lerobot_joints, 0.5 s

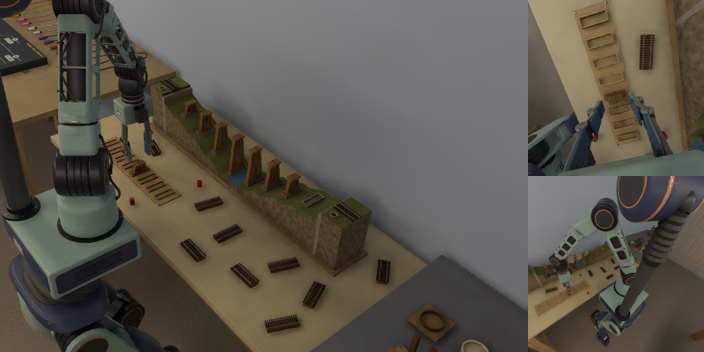R joints -55 24 -12 121 8 35 -53, 321 287 80, 1 0 -100, 100 0 1, 54. Torso joints 336. Base. Camera -370 -1013 1112, 54 58 -61, 76 -65 6
{"j1.pos": -54.9, "j2.pos": 24.4, "j3.pos": -11.8, "j4.pos": 120.8, "j5.pos": 8.1, "j6.pos": 35.1, "j7.pos": -52.7, "grip.pos": 39, "t1.pos": 336.2, "forward.pos": 0.0, "left.pos": 0.0, "turn_left.pos": 0.0}

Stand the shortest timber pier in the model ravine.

{"j1.pos": -54.2, "j2.pos": 26.1, "j3.pos": -11.1, "j4.pos": 121.1, "j5.pos": 8.6, "j6.pos": 33.3, "j7.pos": -53.2, "grip.pos": 39, "t1.pos": 336.2, "forward.pos": -0.1, "left.pos": 0.0, "turn_left.pos": 0.0}
